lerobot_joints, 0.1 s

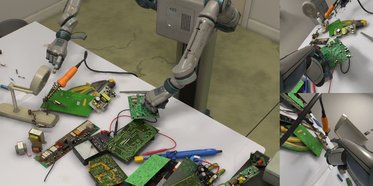R joints 160 57 -1 106 97 4 -172, 610 -356 805, 38 -3 -92, 87 35 35, 0, tips 23 72 100, 25 132 101, 5 29 75, -8 26 69, -18 29 64. L joints 139 2 -3 80 59 -54 -66, 630 142 812, -5 -3 -100, -64 77 1, 0, tips 17 -33 105, 19 -61 104, 7 -33 70, -8 -28 65, -17 -31 57. Torso joints 606. Camera 1814 751 2033, -66 -38 -65, -50 86 1
{"right_j1.pos": 160.4, "right_j2.pos": 57.4, "right_j3.pos": -1.0, "right_j4.pos": 105.7, "right_j5.pos": 96.6, "right_j6.pos": 4.3, "right_j7.pos": -172.3, "right_grip.pos": 0, "right_thumb_x.pos": 23.2, "right_thumb_y.pos": 71.9, "right_thumb_z.pos": 99.5, "right_index_x.pos": 24.9, "right_index_y.pos": 132.0, "right_index_z.pos": 101.3, "right_middle_x.pos": 5.5, "right_middle_y.pos": 28.5, "right_middle_z.pos": 74.8, "right_ring_x.pos": -7.9, "right_ring_y.pos": 25.7, "right_ring_z.pos": 68.6, "right_little_x.pos": -18.3, "right_little_y.pos": 28.5, "right_little_z.pos": 64.1, "left_j1.pos": 138.6, "left_j2.pos": 2.1, "left_j3.pos": -2.6, "left_j4.pos": 80.3, "left_j5.pos": 58.8, "left_j6.pos": -54.3, "left_j7.pos": -66.1, "left_grip.pos": 0, "left_thumb_x.pos": 17.4, "left_thumb_y.pos": -32.8, "left_thumb_z.pos": 104.7, "left_index_x.pos": 19.1, "left_index_y.pos": -60.5, "left_index_z.pos": 104.4, "left_middle_x.pos": 6.7, "left_middle_y.pos": -32.6, "left_middle_z.pos": 70.4, "left_ring_x.pos": -7.7, "left_ring_y.pos": -28.5, "left_ring_z.pos": 65.0, "left_little_x.pos": -16.7, "left_little_y.pos": -30.7, "left_little_z.pos": 56.7, "t1.pos": 605.9}

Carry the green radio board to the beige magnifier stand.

{"right_j1.pos": 160.4, "right_j2.pos": 57.6, "right_j3.pos": -1.0, "right_j4.pos": 105.7, "right_j5.pos": 96.6, "right_j6.pos": 4.3, "right_j7.pos": -172.4, "right_grip.pos": 0, "right_thumb_x.pos": 23.3, "right_thumb_y.pos": 72.1, "right_thumb_z.pos": 99.2, "right_index_x.pos": 25.2, "right_index_y.pos": 131.8, "right_index_z.pos": 101.1, "right_middle_x.pos": 5.5, "right_middle_y.pos": 28.3, "right_middle_z.pos": 74.5, "right_ring_x.pos": -8.5, "right_ring_y.pos": 25.6, "right_ring_z.pos": 68.6, "right_little_x.pos": -17.1, "right_little_y.pos": 29.0, "right_little_z.pos": 64.4, "left_j1.pos": 137.1, "left_j2.pos": -5.5, "left_j3.pos": -1.3, "left_j4.pos": 78.1, "left_j5.pos": 59.8, "left_j6.pos": -47.5, "left_j7.pos": -56.4, "left_grip.pos": 0, "left_thumb_x.pos": 17.8, "left_thumb_y.pos": -38.0, "left_thumb_z.pos": 101.1, "left_index_x.pos": 20.0, "left_index_y.pos": -52.1, "left_index_z.pos": 100.1, "left_middle_x.pos": 6.7, "left_middle_y.pos": -32.2, "left_middle_z.pos": 71.1, "left_ring_x.pos": -8.0, "left_ring_y.pos": -28.3, "left_ring_z.pos": 64.4, "left_little_x.pos": -16.0, "left_little_y.pos": -30.9, "left_little_z.pos": 58.0, "t1.pos": 605.9}
